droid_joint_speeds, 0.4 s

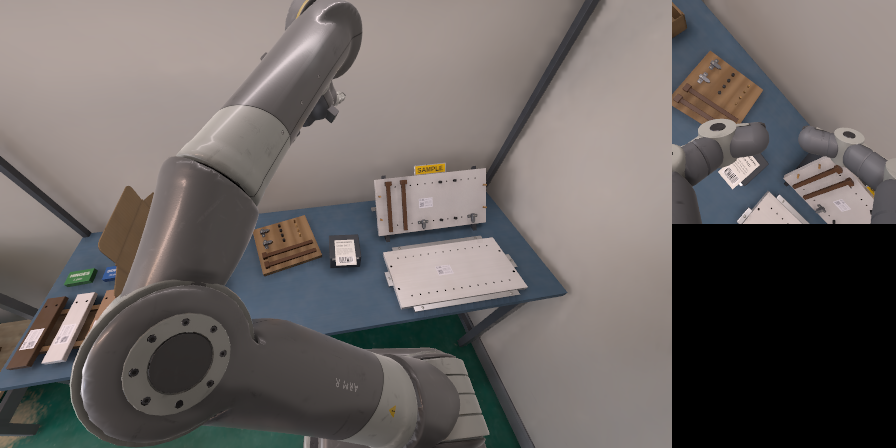R joints -94 49 -117 100 45 90 -16, 596 230 565, 58 24 -78, 72 -59 35, 22, tips 0 -24 158, 30 125 157, 0 22 160, -30 125 157. Torso joints 862. Base. Head -1 50. Camera 17 156 877, 65 -1 -76, -2 -100 0

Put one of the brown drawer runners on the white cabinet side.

[0.00, 0.00, 0.00, 0.00, 0.00, 0.00, 0.00, 0.86, 0.000, 0.000, 0.000, 0.000, 0.000, 0.000, 0.000, 0.000, 0.000, 0.000, 0.000, 0.000, 0.000, 0.000, 0.000, 0.508, 0.00, 0.00]
